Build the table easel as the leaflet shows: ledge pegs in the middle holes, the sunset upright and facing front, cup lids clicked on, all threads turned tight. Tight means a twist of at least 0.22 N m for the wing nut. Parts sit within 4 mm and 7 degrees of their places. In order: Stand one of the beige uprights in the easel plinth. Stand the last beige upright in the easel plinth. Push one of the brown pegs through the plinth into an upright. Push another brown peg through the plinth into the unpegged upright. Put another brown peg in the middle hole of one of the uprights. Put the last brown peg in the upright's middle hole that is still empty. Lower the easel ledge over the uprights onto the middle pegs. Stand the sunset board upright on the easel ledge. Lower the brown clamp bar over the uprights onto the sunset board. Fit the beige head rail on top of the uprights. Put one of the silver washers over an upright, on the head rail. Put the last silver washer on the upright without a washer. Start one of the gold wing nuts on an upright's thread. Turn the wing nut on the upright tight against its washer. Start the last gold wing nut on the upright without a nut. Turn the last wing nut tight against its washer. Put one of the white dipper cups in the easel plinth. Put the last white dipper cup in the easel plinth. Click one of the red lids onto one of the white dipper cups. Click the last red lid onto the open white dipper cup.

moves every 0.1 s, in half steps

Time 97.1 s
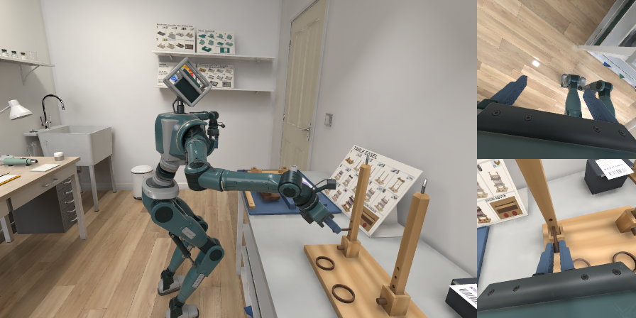C515 R575594405573569504507499400012e466562432 L461592664500600500542500409110e389546688

R519498502
R526498503500502500500
R529498502
R532500502
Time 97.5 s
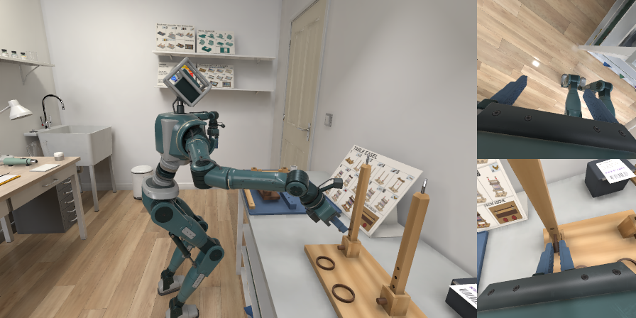C515 R581594406573569504506499400012e471561433 L461592664500600500542500409110e389546688

R524500501500502500500
R520500500
R517502501
R507500501
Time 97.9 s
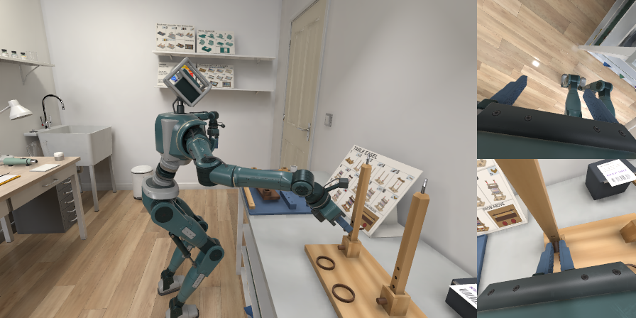C515 R584594406572569503505499400012e475559434 L461592664500600500542500409110e389546688

R507500501
hold
R503502500
hold
hold
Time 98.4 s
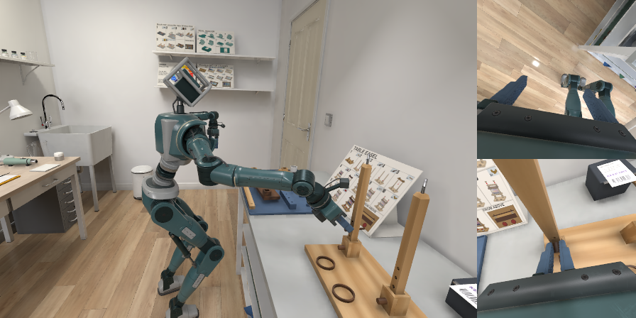C515 R585594406573569503505499400012e476558434 L461592664500600500542500409110e389546688

R500500500500500500517
hold
R497496500
R492492501
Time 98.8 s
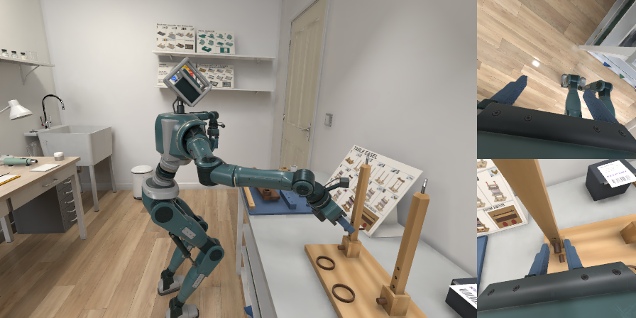C515 R584593406573569503505499400029e476558434 L461592664500600500542500409110e389546688

R481484498
R472478496
R468474498
R470474499
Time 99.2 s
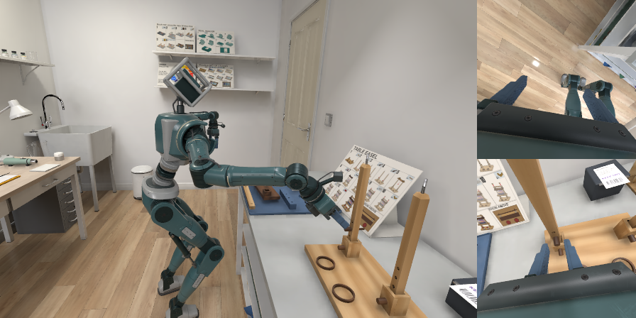C515 R579588406573569503505499400029e471560433 L461592664500600500542500409110e389546688

R480480500e482514501
R490490500e494510501
R497496500
hold
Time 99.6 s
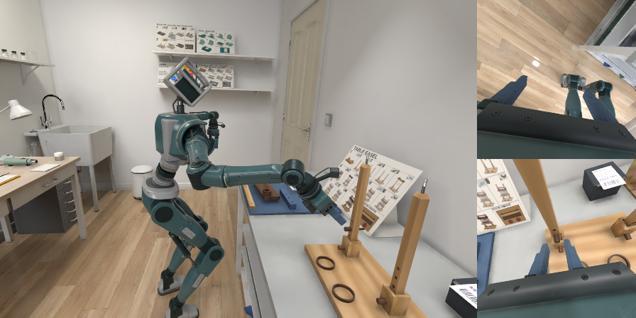C515 R577586406573569503505499400029e468561433 L461592664500600500542500409110e389546688

hold
hold
B499502501
B497506504
B495512508
